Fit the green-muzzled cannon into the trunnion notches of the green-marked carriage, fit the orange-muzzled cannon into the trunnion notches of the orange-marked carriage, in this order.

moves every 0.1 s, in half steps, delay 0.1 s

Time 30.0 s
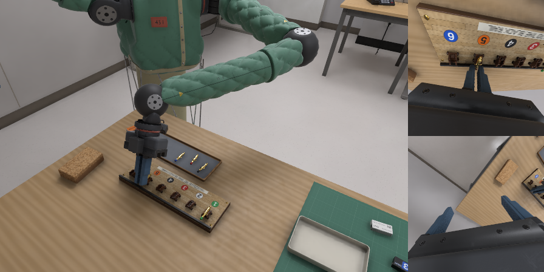C539 R378576373500600500594500534110e304511477 L463641371488584448583480448016e576581468

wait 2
L501488508
L503478514
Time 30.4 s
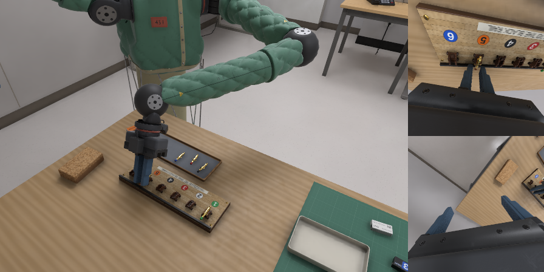C539 R378576373500600500594500534110e304511477 L463641371488584448583480448016e576581468

L505458525502500500503
L506444535506500499510
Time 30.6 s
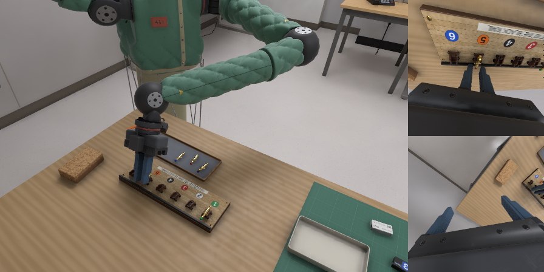C539 R378576373500600500594500534110e304511477 L463639373488584448583480448016e577580468

L507444531517502496500
L503454524529502493516
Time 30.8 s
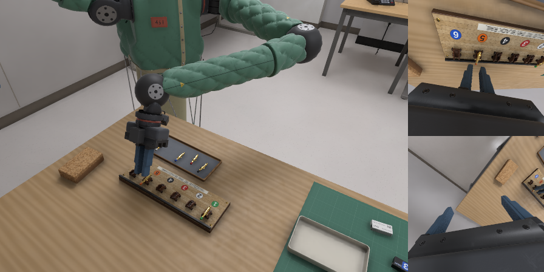C539 R378576373500600500594500534110e304511477 L464634376488585449583481448017e579577469

L498462516535504492500e458466479
L496464516537504490507
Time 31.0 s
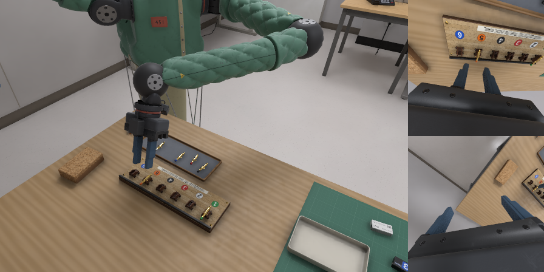C539 R378576374500600500594500534110e304511477 L464630378489588455583483446033e578573468

L498462516535504490500
L500466516533504491506
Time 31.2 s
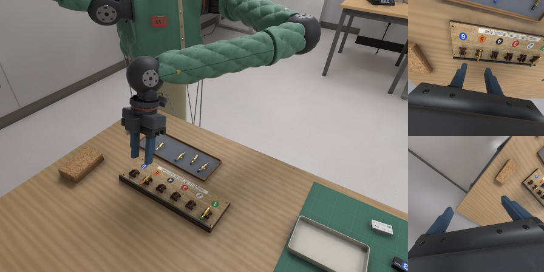C539 R378576373500600500594500534110e304511477 L464626379492595470581488443040e574569466

L501466514529504493500
L501470512525502493503
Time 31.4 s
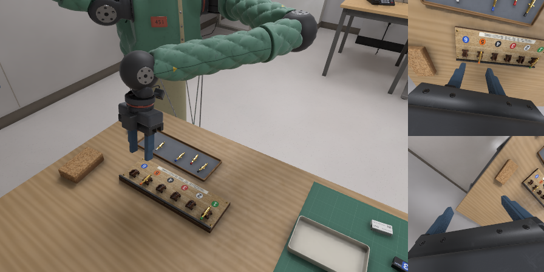C539 R378576373500600500594500534110e304511477 L463623381495598481580493440046e570567465

L501476512521502494500
L501482510517502496500
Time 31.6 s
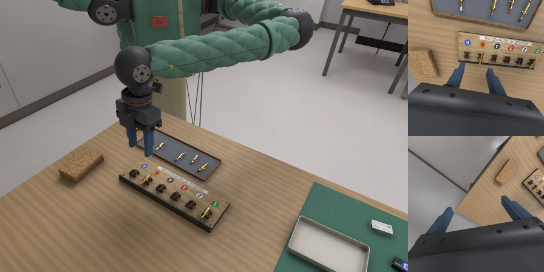C539 R378576373500600500594500534110e304511477 L463620382497600491579497439049e567565463

L501486508510502497500
L499490506506500499500
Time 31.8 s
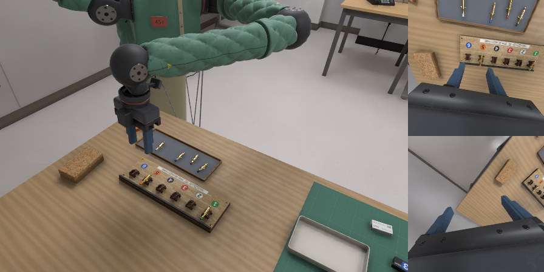C539 R378576373500600500594500534110e304511477 L464618382498600495579499438049e565564463

hold
L502496502502500500500
